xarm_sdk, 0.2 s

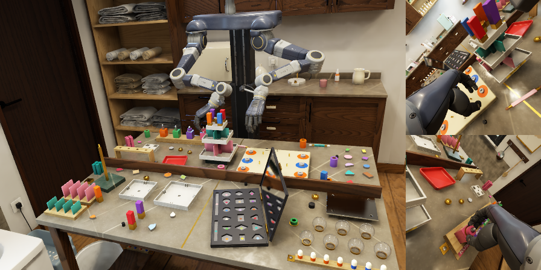R 451 15 86, 2 -6 -100, 59 -80 6, 20, tips 14 28 124, 24 63 126, 6 64 125, -9 41 57, -22 41 52. L 463 300 133, 3 0 -100, -100 0 -3, 26, tips 15 -26 124, 23 -67 126, 6 -68 126, -10 -40 66, -21 -39 59. Base. Camera 1787 873 752, -77 -50 -40, -51 86 -9
right.set_servo_cartesian([451.0, 14.5, 86.2, 176.8, 1.1, 36.3])
right.set_gripper_position(181)
right.move_thumb(14.3, 28.3, 124.0)
right.move_index(24.4, 63.3, 125.7)
right.move_middle(5.7, 64.1, 125.4)
right.move_ring(-9.2, 41.4, 56.6)
right.move_little(-22.1, 41.2, 51.9)
left.set_servo_cartesian([463.2, 299.8, 132.7, -178.3, 0.3, -90.2])
left.set_gripper_position(233)
left.move_thumb(15.2, -26.3, 124.4)
left.move_index(23.4, -67.4, 125.9)
left.move_middle(6.4, -67.9, 125.6)
left.move_ring(-9.7, -40.0, 66.3)
left.move_little(-21.4, -38.9, 59.3)
base.move(0.0, 0.0, 0.0)

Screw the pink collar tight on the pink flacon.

right.set_servo_cartesian([451.4, 14.6, 85.5, 176.8, 1.2, 46.3])
right.set_gripper_position(240)
right.move_thumb(14.3, 24.3, 124.0)
right.move_index(24.4, 67.3, 125.7)
right.move_middle(5.7, 69.1, 125.4)
right.move_little(-22.0, 41.0, 52.3)
left.move_thumb(15.3, -25.9, 124.9)
left.move_index(23.4, -68.3, 125.9)
left.move_middle(6.1, -68.2, 125.6)
left.move_ring(-9.7, -40.0, 66.4)
left.move_little(-20.4, -39.0, 59.3)
base.move(0.2, 0.0, 0.0)
